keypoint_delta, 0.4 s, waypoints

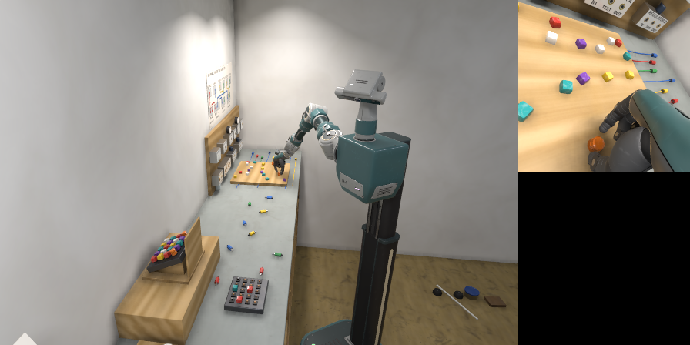R 122 822 1983, 1 100 0, -59 1 80, 16, tips 15 25 124, 15 69 125, 6 44 74, -10 40 66, -22 39 59. Base. Camera 866, 0 39 92, 100 0 0

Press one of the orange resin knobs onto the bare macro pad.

R500505500501499500500499500t500500500i500501500m500500500r500501499l500500500 B500499500
